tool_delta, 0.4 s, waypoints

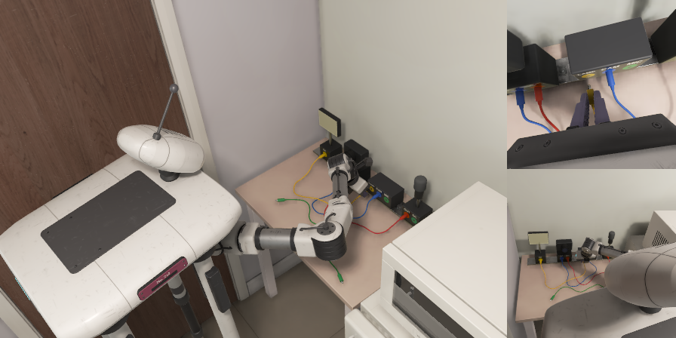R 214 1326 1281, 39 89 24, 56 -2 -83, 10. Base. Camera 1378, -10 67 74, 99 14 0

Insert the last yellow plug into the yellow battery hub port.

R513502507500501500490 B500500500
